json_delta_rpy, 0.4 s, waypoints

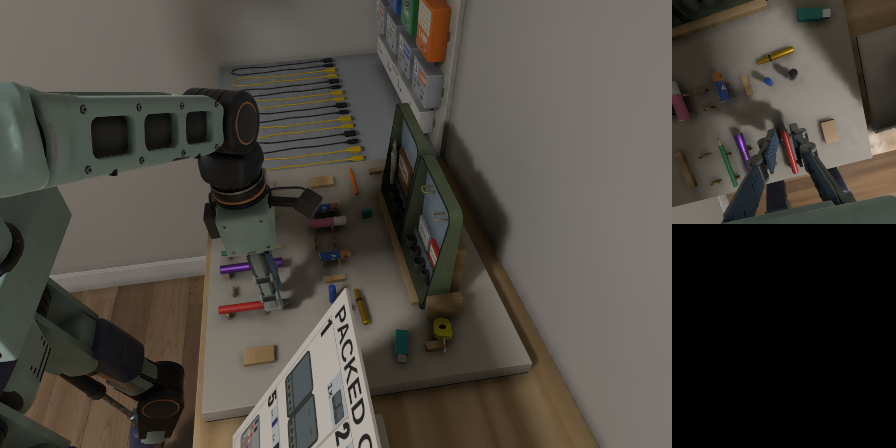R 404 -14 71, 7 -1 -100, -2 -100 0, 24. Base. Camera 449 -481 618, 8 73 -68, 99 -15 -4

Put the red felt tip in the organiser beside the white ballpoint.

{"arm": {"position": {"x": 0.2, "y": -0.3, "z": -15.8}, "rotation": {"roll": 0.0, "pitch": 0.0, "yaw": 0.5}}, "base": {"forward": 0.0, "left": -0.1, "turn_left": 0.0}}
